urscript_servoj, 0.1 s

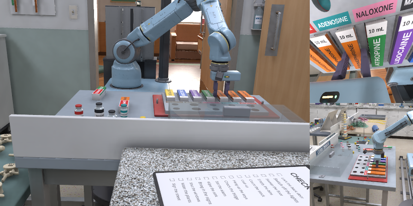R joints -81 49 -54 101 -115 -65 22, 419 374 895, 1 0 -100, 4 -100 0, 29. Torso joints 488. Base. Camera 1495 142 1189, -95 0 -30, -1 100 3
servoj([-1.4118, 0.8545, -0.9424, 1.7705, -2.0017, -1.1317, 0.3890])
rq_move(151)
set_torso([0.488])
set_base([0.000, 0.000, 0.0000])

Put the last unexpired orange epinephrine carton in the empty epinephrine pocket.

servoj([-1.4112, 0.8559, -0.9412, 1.7711, -2.0009, -1.1297, 0.3874])
rq_move(115)
